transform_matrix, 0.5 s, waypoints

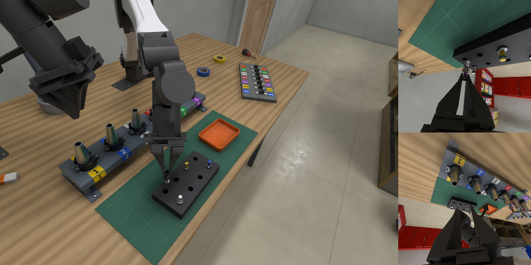R 327 -103 201, 31 22 -92, -58 81 0, 26. L 509 -50 79, 40 -52 -75, 78 62 -2, 10. Camera 686 -269 472, -32 65 -69, 85 52 9
right matrix: -0.753 -0.580 0.309 0.327 -0.537 0.814 0.221 -0.103 -0.380 0.000 -0.925 0.201; gripper: 0.026
left matrix: -0.477 0.783 0.399 0.509 0.585 0.622 -0.521 -0.050 -0.656 -0.015 -0.755 0.079; gripper: 0.010

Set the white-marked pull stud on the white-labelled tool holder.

right matrix: -0.753 -0.581 0.310 0.327 -0.537 0.814 0.221 -0.103 -0.381 0.000 -0.925 0.201
left matrix: -0.766 0.294 0.571 0.471 0.247 0.956 -0.161 0.042 -0.593 0.018 -0.805 0.125; gripper: 0.000
